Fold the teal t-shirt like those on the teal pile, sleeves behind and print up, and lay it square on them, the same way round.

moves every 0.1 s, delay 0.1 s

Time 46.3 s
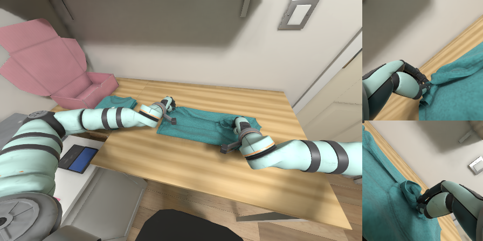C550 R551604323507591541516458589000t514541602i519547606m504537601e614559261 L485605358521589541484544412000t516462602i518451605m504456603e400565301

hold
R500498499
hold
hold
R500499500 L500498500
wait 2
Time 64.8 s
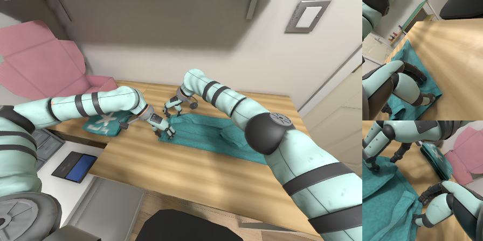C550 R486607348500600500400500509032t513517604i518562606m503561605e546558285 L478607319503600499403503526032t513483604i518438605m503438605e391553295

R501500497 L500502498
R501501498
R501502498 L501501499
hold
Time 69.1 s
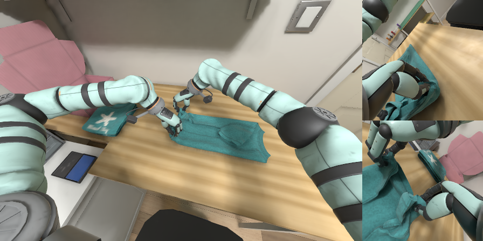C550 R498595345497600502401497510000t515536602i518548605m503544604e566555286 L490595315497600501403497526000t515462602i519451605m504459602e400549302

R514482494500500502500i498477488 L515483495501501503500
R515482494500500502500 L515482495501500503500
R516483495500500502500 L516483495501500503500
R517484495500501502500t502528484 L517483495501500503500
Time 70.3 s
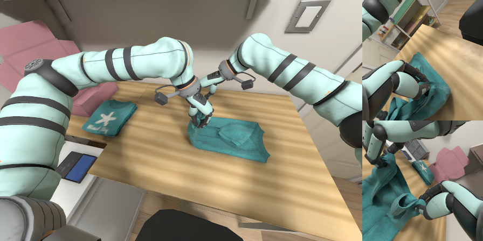C550 R521575339486599504402485512000t515537603i519548606m503542603e590549279 L513576310481598505405480526000t515462602i519451605m504459602e426534313

R520491494500501502500i497475487 L520491494502500503500
R519492494500500503500t503529483m501492496 L520492493502500504500
R519493493500500503500i497475487 L520494493501500504500t502473484
R520495493500500502500 L520496494501500503500
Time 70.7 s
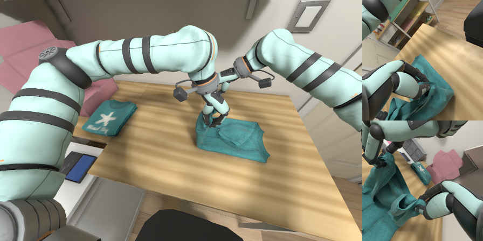C550 R528573337482598505402482513000t515536603i519548606m503542604e598550275 L520573308475597506407475525000t515462602i519451605m504459602e438530315

R520498494500501502500t503530482m501491495 L519497494501500503500i497525488
R519498494500501503500 L519498494502500503500
R519500494501500503500e513503490 L519500494502500503500i497526487m500506497
R519501494501500502500 L519501494501500504500t502473483
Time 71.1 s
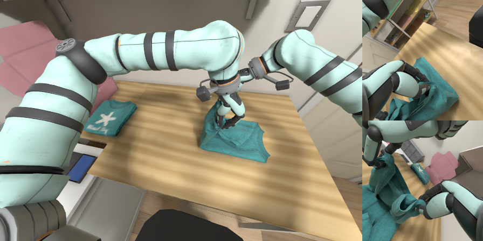C550 R537573335478597506403478513000t515537603i518548606m503542604e605551270 L529573305470595508408469525000t515462602i519451606m504459602e449528314

R519503494500501502500 L519503494501500504500t502472483
R519504494500501503500 L519504494502500503500
R518505494 L518505494501500503500
R517507494500500502500 L518506494501500503500
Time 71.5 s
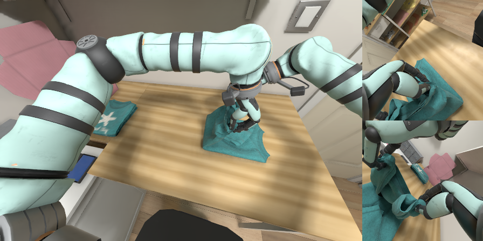C550 R546575333475597507404474514000t515537603i518548606m503542604e610554265 L538575303464593509410463524000t515462603i519450606m503460602e460527313

R517508495501501503500i497474486 L517508494502500503500
R517509495 L516509494502500503500
R517509495500500502500 L516509494501500503500
R516510495500500502500 L516510495501500503500
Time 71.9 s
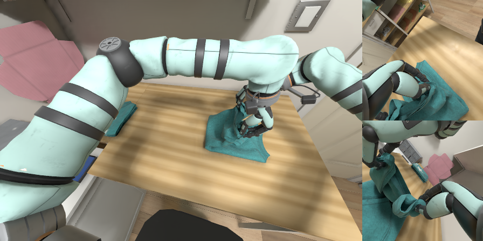C550 R554579331471595508406470515000t515537603i519548606m503542604e614558260 L546580301459591511413458524000t515462603i519450606m503460602e471528310

R515511495500501502500 L515511495501500502500
R514511495500501502500 L515511495501500502500
R514512495500500502500 L514512495501500502500
R513512495501500502500 L513512495501500502500
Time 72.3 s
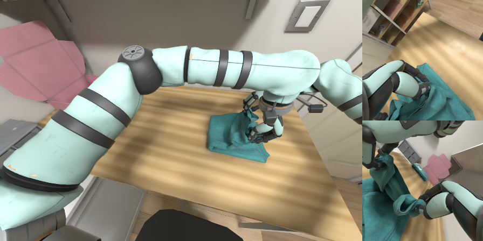C550 R562586329467594508407466516000t515537603i519548606m503542604e617562256 L554586299454588511415453523000t515462603i519450606m503460602e480531306

R512512496 L512512496501500502500
R512512496500501501500 L512512496502500502500
R511512496500501501500 L511512496502500502500
R510512496500500501500 L510512496501500502500
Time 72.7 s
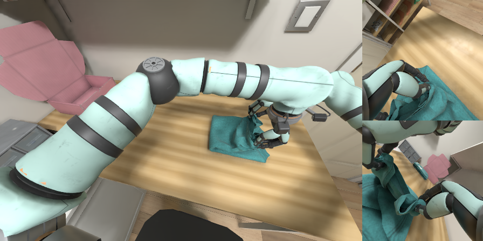C550 R567591328466594509408465517000t515537603i519548606m503542604e619566252 L559591298451586513417449522000t515462603i519450606m503460602e488535302

R509512496500500501500 L509512496
R509512496500500501500e499513496 L508512496501500501500
R508511497501500501500e498513497 L507511497501500502500
R506510498 L507511498
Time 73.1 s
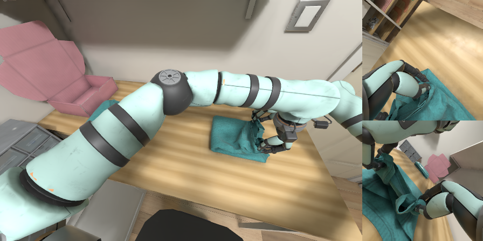C550 R571597327464593510409463516000t515537603i519548606m503542604e619570250 L563597297448585513418447522000t515462603i519450606m503460602e494539298

R506510497500501501500 L506511497501501501500
R504510497 L504510497
R502506498 L501505498500500500500
L499501499
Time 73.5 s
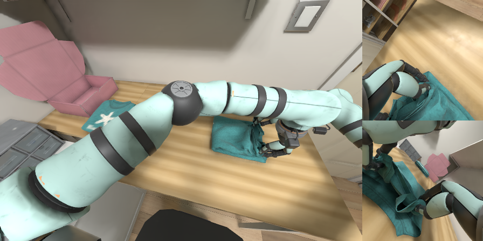C550 R574602326463592510409461517000t515537603i519548606m503542604e619573249 L565602296447584514419445522000t515462603i519450606m503460602e497543295

hold
hold
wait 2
R498498500
R497498501 L497498499
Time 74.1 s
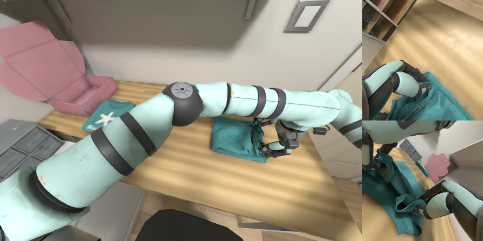C550 R573602326463592510409462517000t515537603i519548606m503542604e619573249 L565602296447584514419446522000t515462603i519450606m503460602e498543295

hold
hold
R498499499
hold
hold
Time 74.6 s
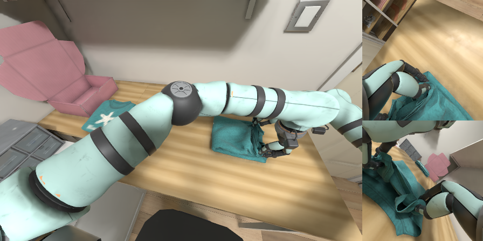C550 R573602327463592510409462517000t515537603i519548606m503542604e619573249 L565602296447584514419446522000t515462603i519450606m503460602e497543296

hold
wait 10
R499498499500500499500i497474487 L499499499500500498500
R499498499500500498500t502522489i498480491m501495497 L499499499499500497500t501480489i498521491m501502499
R499498499499500497500t499505498i499493497m500503500 L498498500499500496500t499496498i499509497m500494502
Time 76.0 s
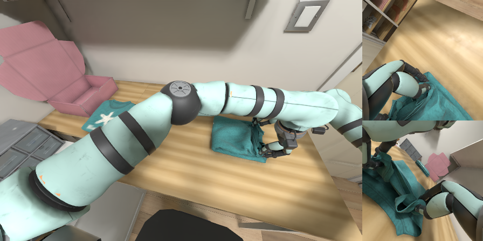C550 R573602327464593510409463517000t514537603i518548606m504542604e619573249 L565602296449585513418448522000t515462603i518450606m503460602e496543296

R500499499499500496500t498496501i500499499m500506501 L499498499499500495500t498507501i500502499m500492503
R500499499499500496500t498489501i500504499m499511501 L499499499499500495500t498513502i500497499m500487503
R500498499499500496500t498492501i500500499m500506501 L500499499499500495500t497510502i500500499m500492502e495500504
R501498499499500496500t499489500i500506499m500509500 L501498498498500495500t499511501i500494500m500492501
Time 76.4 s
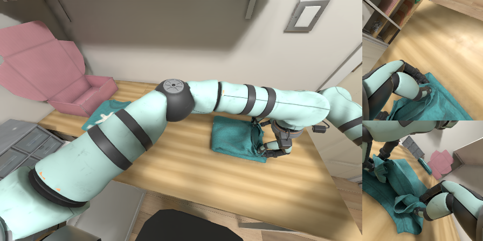C550 R574602327470595508407469518009t513529604i518550605m503551605e619571250 L566602296456589512414454523010t513472604i518450605m503449605e493543299

R501499498499500496500t500496500i500503500m500503500 L501498499498500495500t500503500i500497500m500498500
R501499498499500495500t500495500i500506500m500505500 L501499499499500494500t500505500i500494500m500496500
R502498498499500495500 L501499498499500494500t500501500i500498500m500499500
R502499498499500496500t500496500i500505500m500504500 L501499498498500495500t500504500i500495500m500496500
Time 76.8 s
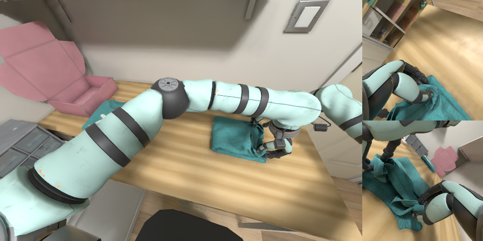C550 R575603326476597507405475518021t512523604i518556605m503556605e619569250 L567603296463593510411462524020t512477605i518445605m503445605e490544302

R503499498499500496500 L502499498498500495500t500502500i500498500m500498500
R504498498499500496500 L504499498499500495500t500503500i500497500m500497500
R505498497499500496500 L505499498499500495500m500498500
R506499496499500496500 L506499498499500495500t500502500
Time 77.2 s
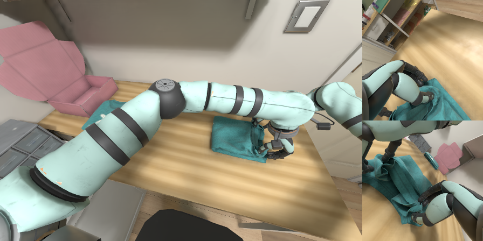C550 R578603325483598505403482519026t512520604i518559605m503559605e620567250 L570603295471595508408470525026t512480604i518441605m503441605e489546303

R507499496499500496500t501499500i500501500m500501500 L507499497499500495500i500499500m500499500
R508499496499500495500 L508499497498500495500
R508499496499500495500t500499500 L508499497498500495500t500501500i500499500m500499500
R508498496499500496500 L508499498499500495500
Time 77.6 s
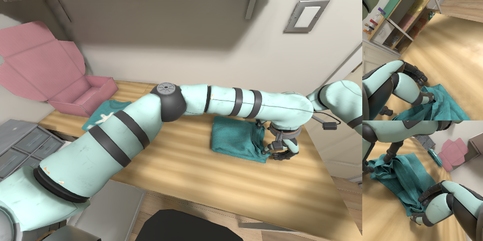C550 R582603324489599503403488519027t513520604i518560605m503560605e621565249 L574603294477597505406477526028t512481604i518440605m503441606e490548302

R508498496499500497500t500499500i500501500m500501500 L508499498499500495500
R507499496499500497500 L507499497499500495500
R506499497499500496500t500499500 L506499497499500495500t500501500i500499500m500499500
R505499497499500497500 L505498498499500495500
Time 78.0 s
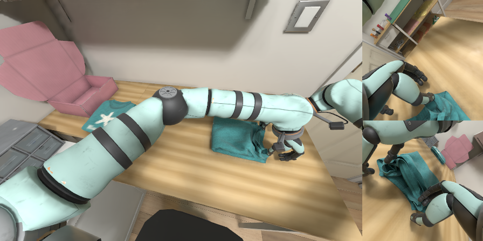C550 R586603323494600502402493519029t513519604i518561605m503561605e622564248 L578604294484599504405484526029t512481604i518440605m503440606e490550302

R504498497499500498500t500498500i500501500m500501500 L503497498499499495500t501502500i500499500m500499500
R503495498500500498500 L502496498499498496500
R502492499500500498500i500501500m500501500 L502493498499497496500i500499500m500499500
R502488500499499498500m500501500 L501488498500495496500t500501500
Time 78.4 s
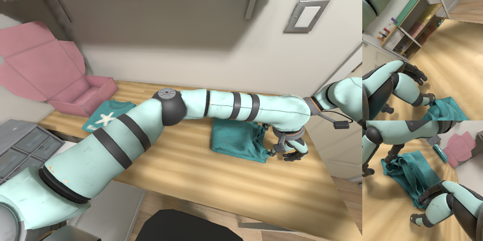C550 R588602322497600501402497519032t513517604i518562605m503562605e622562248 L580602293492600502403491522032t513483604i518439605m503439606e489551302

R502485500499500498500t500498500i500501500m500501500 L501484498500492496500t500502500i500498500m500498500
R502482500500500498500m500501500 L501482498499490496500
R502479501i500502500m500502500 L500480498499490496500
R501478502500500499500 L499478497500489496500
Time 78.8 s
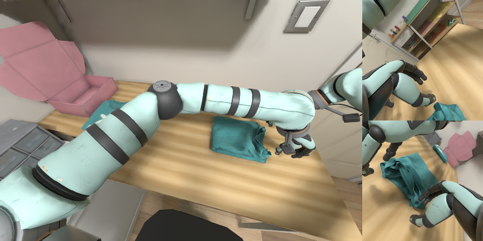C550 R590595323499600501402499519034t512516604i518563605m503563605e622558249 L581595293497600500401497510035t513484604i518437605m503437606e487545304

R500478502m500501500 L499479497500490497500e497481501
R500486500 L498486498500494498500e498488500
R499495499 Le500498500
L499498500
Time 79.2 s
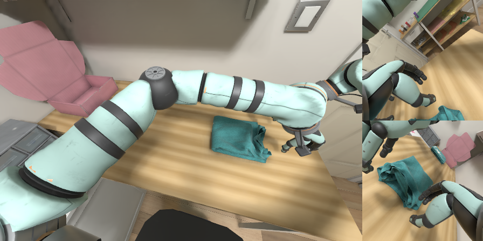C550 R590589323499600501402499519036t512515604i518564605m503564605e622555250 L582589292500600500400500500035t513485604i518437605m503437606e486539305

hold
hold
hold
hold
R498497499t500502500i500499500m500499500 L490496500500497500500
